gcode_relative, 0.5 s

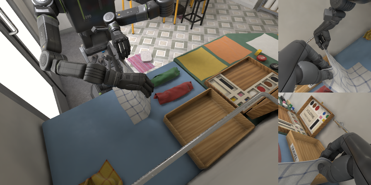R 676 -8 199, 30 44 -85, 49 70 53, 0, tips 16 41 123, 21 55 125, 4 56 125, -12 52 122, -27 54 109. L 430 -7 200, 61 -11 -79, -78 13 -62, 0, tips 17 -39 127, 22 -52 126, 4 -46 125, -13 -47 122, -27 -49 109. Base. Camera 950 -205 663, -50 28 -82, 52 85 -2

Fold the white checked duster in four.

T1 G91 G1 X-0.2 Y31.7 Z-31.3 A-0.9 B0.5 C0.1 S0.3
T2 G91 G1 X-1.0 Y32.3 Z-30.9 A0.2 B0.9 C1.0 S0.5
